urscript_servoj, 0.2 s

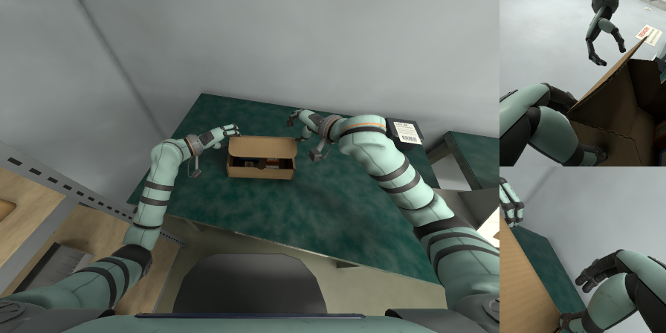R joints 35 44 -21 128 55 -81 55, 508 -135 982, 35 21 -91, 83 37 41, 38, tips 12 14 104, 18 65 106, 4 65 105. L joints 23 13 -6 105 88 -58 -42, 525 58 929, 49 -57 -66, -26 63 -74, 39, tips 13 -13 104, 18 -65 105, 3 -65 105. Torso joints 234. Base. Head 0 49. Camera 140 0 1346, 55 0 -83, 0 -100 0
servoj([0.6113, 0.7638, -0.3597, 2.2331, 0.9642, -1.4057, 0.9656]) # right
rq_move(133) # right
set_thumb([0.012, 0.014, 0.104]) # right
set_index([0.018, 0.065, 0.106]) # right
set_middle([0.004, 0.065, 0.105]) # right
servoj([0.3969, 0.2312, -0.1035, 1.8403, 1.5398, -1.0120, -0.7303]) # left
rq_move(131) # left
set_thumb([0.013, -0.013, 0.104]) # left
set_index([0.018, -0.065, 0.105]) # left
set_middle([0.003, -0.065, 0.105]) # left
set_torso([0.234])
set_base([0.000, 0.000, 0.0000])
set_head([0.0013, 0.8490])

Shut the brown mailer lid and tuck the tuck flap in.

servoj([0.7186, 0.7321, -0.4098, 2.2372, 1.0507, -1.7003, 1.2181]) # right
set_thumb([0.013, 0.013, 0.105]) # right
set_middle([0.004, 0.064, 0.105]) # right
servoj([0.3972, 0.2306, -0.1038, 1.8371, 1.5418, -1.0122, -0.7332]) # left
rq_move(140) # left
set_thumb([0.013, -0.015, 0.104]) # left
set_index([0.018, -0.062, 0.105]) # left
set_base([0.000, 0.000, 0.0003])
